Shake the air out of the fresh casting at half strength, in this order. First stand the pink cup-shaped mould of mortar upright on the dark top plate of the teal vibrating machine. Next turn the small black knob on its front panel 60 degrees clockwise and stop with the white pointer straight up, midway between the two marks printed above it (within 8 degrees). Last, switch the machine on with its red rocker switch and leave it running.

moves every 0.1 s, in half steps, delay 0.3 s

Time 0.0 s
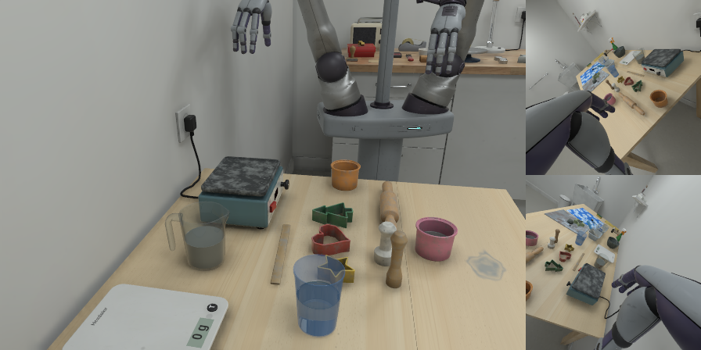C525 R494542545500600500459500409106t516488636i528615637m505616638r482616634 L610557533501600500541499591106t517512636i528385637m505384638r482384634

hold
R509508487501502498500t500505501i500495501m500495500r500495500
R522518469501506496500
R536530449502510494500i499494500m500495500r500495500
R547536437504512493500t500502500i500499500m500500499r500496500
R554542428502512494500t500510502i500496501m500498500
R557542425501512496500t500502500i500499500m500497500
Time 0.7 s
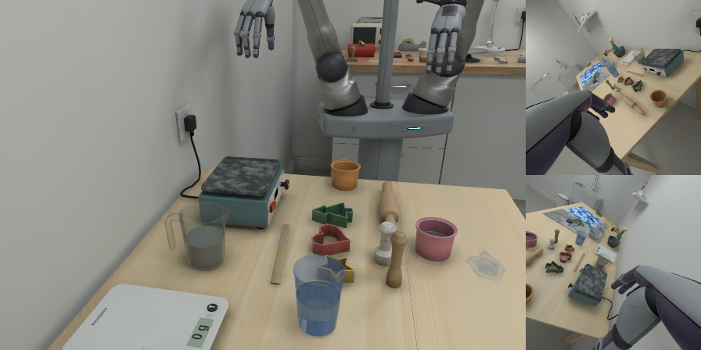C525 R497545540502600500456501410102t517492637i528610638m506611638r483611634 L610557533501600500541499591106t517512636i528385637m505384638r482384634

R560544422500514497500t500506501i500496500
R557544422497514497500t500512502i500492501m500495501
R557544425496512499500t500497499i500501499m500499500
R557546425494512498500i500503499
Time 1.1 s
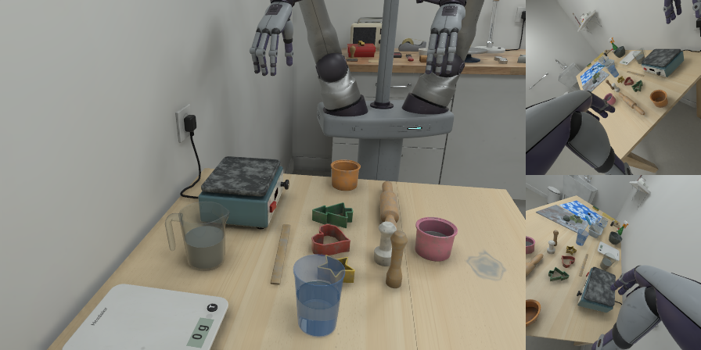C525 R509553525506600502448505415094t517498638i528607639m506609638r483608634 L610557533501600500541499591106t517512636i528385637m506384638r482384634

R559544426491512498500t500491498
R557544425489510498500i500502500m500501500
R560544425489510498500
R557546425487510497500
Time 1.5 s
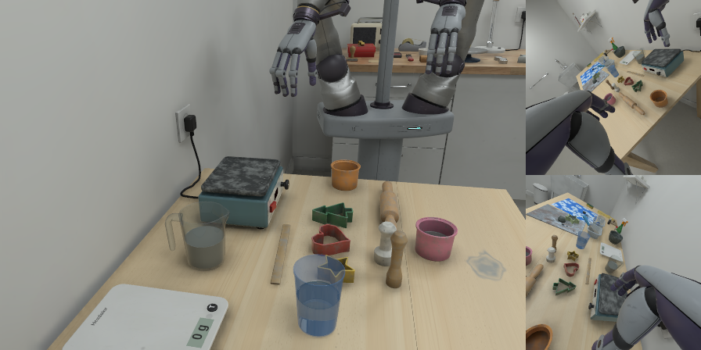C525 R522563508508600499440504420093t517497637i528606638m506607638r483608634 L610557533501600500541499591106t517512636i528385637m505384638r482384634

R556544427485510495500
R554544428484510494500
R559544426482510493500
R556544429481510491500
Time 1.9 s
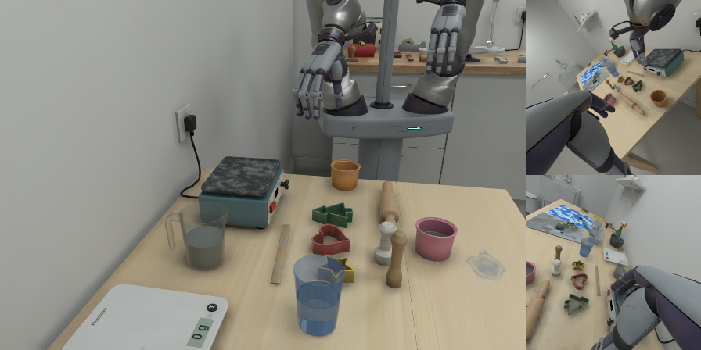C525 R535573492509599490434498425096t517495637i528607638m505608638r483608634 L610557533501600500541499591106t517512636i528385637m505384638r482384634

R554544428481508489500
R556546427481508486500
R554544428479508484500
R556546427478508483500
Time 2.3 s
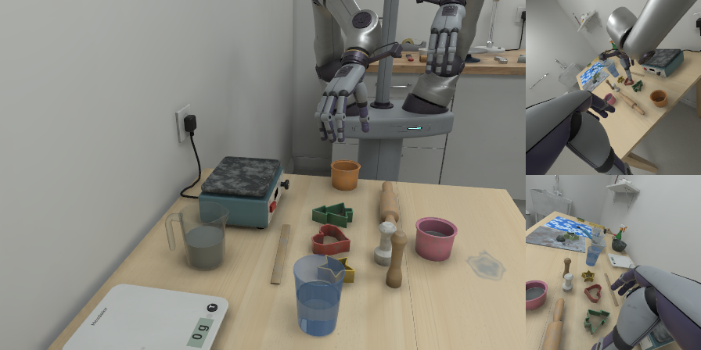C525 R547582475513596477429493430096t517495637i528607638m505608638r483608634 L610557533501600500541499591106t517512636i528385637m505384638r482384634

R554546428477508480500
R550544430477508480500
R548542433477506480500
R544540440479506482500
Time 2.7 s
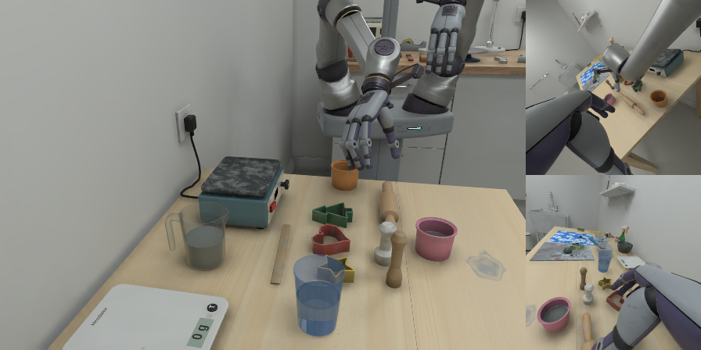C525 R560592459523590462424492436096t517495637i528607638m505608638r483608634 L610557533501600500541499591106t517512636i528385637m505384638r482384634

R537532448483506483500
R533528452485506484500
R527524460485504487500
R522522469486504488500
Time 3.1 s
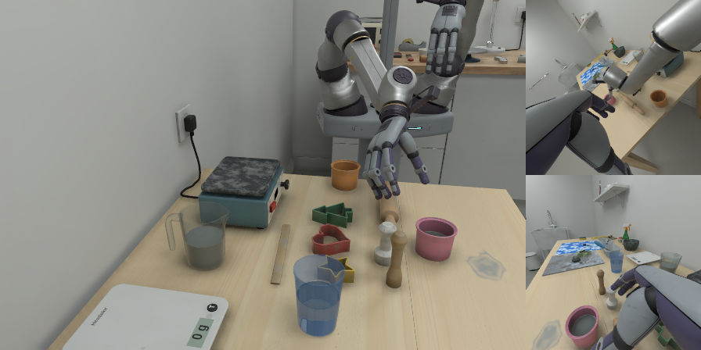C525 R571600445533579448420494440096t517495637i528607638m506608638r483608634 L610557533501600500541499591106t517512636i528385637m506384638r482384634

R514512481491504492500
R508504491
hold
hold
